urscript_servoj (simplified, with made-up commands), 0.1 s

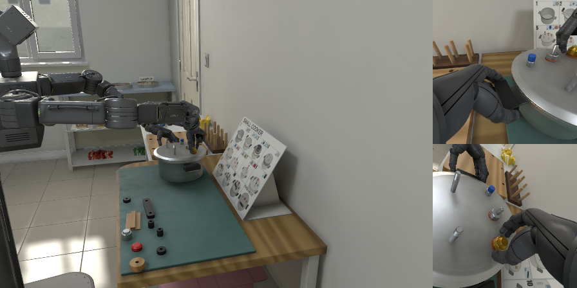R joints 90 31 -102 65 110 -46 -25, 658 -135 137, -1 -2 -100, 63 78 -2, 34, tips 13 17 104, 20 63 105, 5 64 105, -9 34 55, -18 33 50. L joints 89 35 -117 89 44 -16 108, 611 52 91, 0 -64 -77, -100 -1 1, 60, tips 12 -11 104, 17 -83 105, 3 -84 105, -11 -77 102, -23 -79 90. Torso joints 712. Base. Camera 184 -1386 624, 40 86 -33, 91 -42 0
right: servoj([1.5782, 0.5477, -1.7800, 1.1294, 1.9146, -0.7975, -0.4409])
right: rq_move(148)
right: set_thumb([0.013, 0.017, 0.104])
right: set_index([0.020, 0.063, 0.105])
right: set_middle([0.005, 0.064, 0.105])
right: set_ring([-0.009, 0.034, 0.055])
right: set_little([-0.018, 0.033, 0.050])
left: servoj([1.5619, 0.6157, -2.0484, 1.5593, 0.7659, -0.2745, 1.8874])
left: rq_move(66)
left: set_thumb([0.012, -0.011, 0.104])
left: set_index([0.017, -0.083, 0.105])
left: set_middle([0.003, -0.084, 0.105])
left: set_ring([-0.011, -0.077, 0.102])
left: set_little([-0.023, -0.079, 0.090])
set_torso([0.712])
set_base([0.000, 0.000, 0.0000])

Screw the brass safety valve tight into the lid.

right: servoj([1.4742, 0.4302, -1.5882, 0.8038, 2.1048, -1.1036, -1.0744])
right: rq_move(175)
right: set_thumb([0.013, 0.020, 0.104])
right: set_index([0.020, 0.057, 0.105])
right: set_middle([0.005, 0.058, 0.105])
left: servoj([1.5609, 0.6173, -2.0467, 1.5612, 0.7635, -0.2750, 1.8877])
left: rq_move(111)
left: set_thumb([0.013, -0.015, 0.104])
left: set_index([0.017, -0.078, 0.106])
left: set_middle([0.004, -0.082, 0.105])
set_base([0.000, 0.000, -0.0002])
